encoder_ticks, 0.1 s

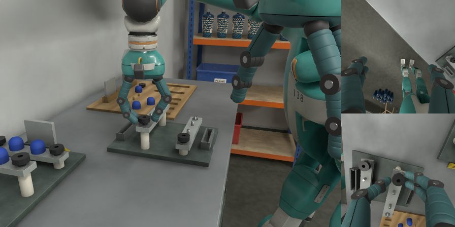R joints 115 50 -97 85 108 -76 78, 538 -120 946, -1 0 -100, 92 -39 -1, 29, tips 0 -24 145, 12 23 146, -12 22 146. L joints 133 69 -107 92 -61 84 -47, 508 232 1075, 0 0 -100, 0 -100 0, 126, tips 0 75 145, 12 -74 147, -12 -74 147. Torso joints 451. Base. Camera 736 435 1180, -40 -84 -36, -91 42 2
3358,2613,945,3013,3276,1184,2937,29,0,-24,145,12,23,146,-12,22,146,3563,2834,836,3093,1356,3002,1513,126,0,75,145,12,-74,147,-12,-74,147,451,0,0,2048

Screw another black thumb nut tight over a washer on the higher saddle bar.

3337,2618,981,3015,3257,1163,2635,31,0,-23,145,12,23,147,-12,24,146,3565,2834,837,3094,1356,3004,1514,126,0,75,145,12,-74,147,-12,-74,147,451,0,0,2048
